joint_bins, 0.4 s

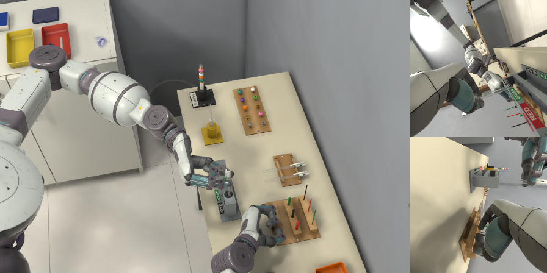R joints 113 53 -89 118 24 -32 -6, 812 -82 841, 85 -5 -52, 9 99 6, 4, tips 24 41 133, 27 76 135, 9 54 93. L joints 97 63 -68 124 -32 14 29, 697 48 963, 82 -57 -12, 55 82 -12, 0, tips 21 -45 153, 24 -73 156, 9 -54 89. Torso joints 278. Base. Camera 416 -693 2241, 17 56 -81, 94 -34 -3

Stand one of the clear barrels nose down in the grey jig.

124 130 128 127 124 130 127 8 128 128 128 128 128 128 128 128 128 102 123 140 123 130 131 109 0 128 128 128 128 128 128 128 128 128 128 128 128 128
